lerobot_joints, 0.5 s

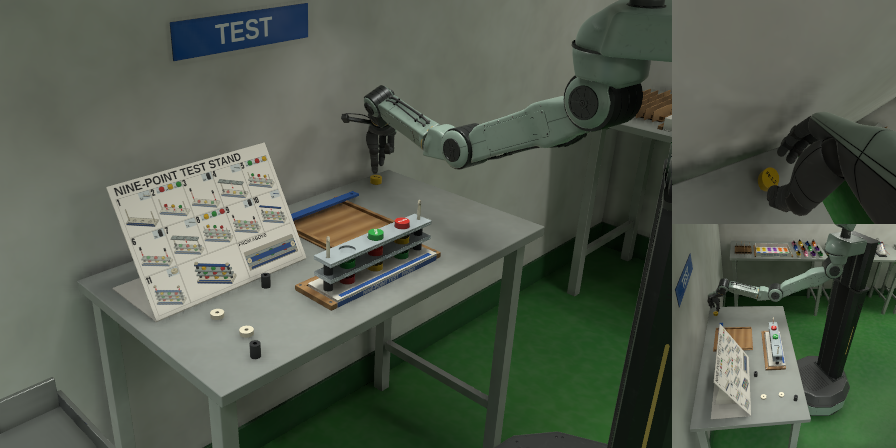R joints 32 55 47 -27 -76 46, 713 -487 63, 0 0 -100, 21 -98 0, 47, tips 19 23 148, 31 90 150, 8 89 150, -13 48 79. Torso joints 567. Base. Camera 25 1521 863, 34 -84 -43, -93 -38 0
{"j1.pos": 32.2, "j2.pos": 54.9, "j3.pos": 47.0, "j4.pos": -26.5, "j5.pos": -75.7, "j6.pos": 46.3, "grip.pos": 41, "thumb_x.pos": 19.0, "thumb_y.pos": 23.0, "thumb_z.pos": 148.4, "index_x.pos": 30.5, "index_y.pos": 89.7, "index_z.pos": 149.9, "middle_x.pos": 7.9, "middle_y.pos": 89.3, "middle_z.pos": 150.0, "ring_x.pos": -13.3, "ring_y.pos": 48.4, "ring_z.pos": 79.4, "t1.pos": 566.9, "forward.pos": 0.0, "left.pos": 0.0, "turn_left.pos": 0.0}

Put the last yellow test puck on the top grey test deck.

{"j1.pos": 32.2, "j2.pos": 54.3, "j3.pos": 42.5, "j4.pos": -27.2, "j5.pos": -71.2, "j6.pos": 48.7, "grip.pos": 39, "thumb_x.pos": 19.5, "thumb_y.pos": 24.5, "thumb_z.pos": 148.4, "index_x.pos": 30.5, "index_y.pos": 88.7, "index_z.pos": 149.9, "middle_x.pos": 7.9, "middle_y.pos": 88.3, "middle_z.pos": 150.0, "ring_x.pos": -13.3, "ring_y.pos": 48.4, "ring_z.pos": 79.5, "t1.pos": 566.9, "forward.pos": 0.0, "left.pos": 0.0, "turn_left.pos": 0.0}
